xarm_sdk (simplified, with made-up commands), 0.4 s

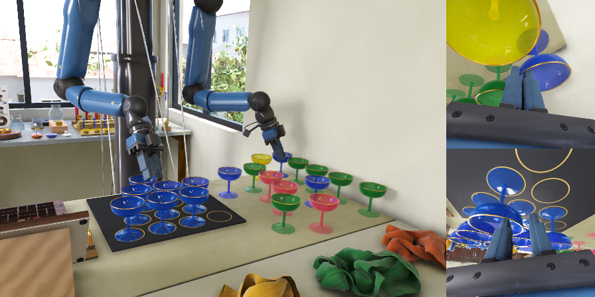R 384 -144 745, 60 -1 -80, -25 95 -19, 28. L 369 376 737, 19 39 -90, -63 76 19, 7. Base. Camera 1281 -541 1070, -79 56 -24, 57 82 4
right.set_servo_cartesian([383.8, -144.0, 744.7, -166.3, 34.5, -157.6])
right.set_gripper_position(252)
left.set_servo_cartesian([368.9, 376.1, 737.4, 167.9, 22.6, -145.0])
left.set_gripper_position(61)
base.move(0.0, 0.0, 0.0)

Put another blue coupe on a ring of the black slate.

right.set_servo_cartesian([383.9, -144.1, 746.3, -166.2, 34.5, -157.5])
left.set_servo_cartesian([368.7, 376.0, 742.2, 167.9, 22.6, -145.1])
left.set_gripper_position(4)
base.move(-0.1, -0.1, 0.0)
